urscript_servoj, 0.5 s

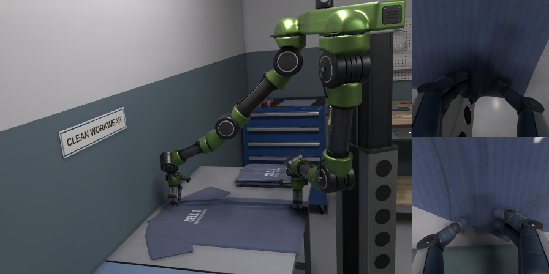R joints 25 40 28 -42 -73 -73, 572 -533 18, 2 -1 -100, 45 89 0, 43, tips 0 -30 145, 12 30 146, -12 30 146. L joints -90 4 83 22 -52 145, 52 -247 18, 0 0 -100, -45 -89 0, 43, tips 0 30 145, 12 -30 146, -12 -30 146. Torso joints 727. Base. Camera 707 1365 805, -16 -96 -25, -98 18 -9
servoj([0.4439, 0.6947, 0.4946, -0.7347, -1.2781, -1.2810]) # right
rq_move(169) # right
set_thumb([0.000, -0.030, 0.145]) # right
set_index([0.012, 0.030, 0.146]) # right
set_middle([-0.012, 0.030, 0.146]) # right
servoj([-1.5647, 0.0719, 1.4457, 0.3797, -0.9151, 2.5234]) # left
rq_move(169) # left
set_thumb([0.000, 0.030, 0.145]) # left
set_index([0.012, -0.030, 0.146]) # left
set_middle([-0.012, -0.030, 0.146]) # left
set_torso([0.727])
set_base([0.000, 0.000, 0.0000])

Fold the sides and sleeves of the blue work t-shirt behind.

servoj([0.4432, 0.6929, 0.4925, -0.7371, -1.2779, -1.2790]) # right
rq_move(229) # right
set_thumb([0.000, -0.015, 0.143]) # right
set_index([0.012, 0.015, 0.145]) # right
set_middle([-0.012, 0.015, 0.145]) # right
servoj([-1.5654, 0.0709, 1.4393, 0.3810, -0.9092, 2.5211]) # left
rq_move(232) # left
set_thumb([0.000, 0.015, 0.143]) # left
set_index([0.012, -0.015, 0.145]) # left
set_middle([-0.012, -0.015, 0.145]) # left
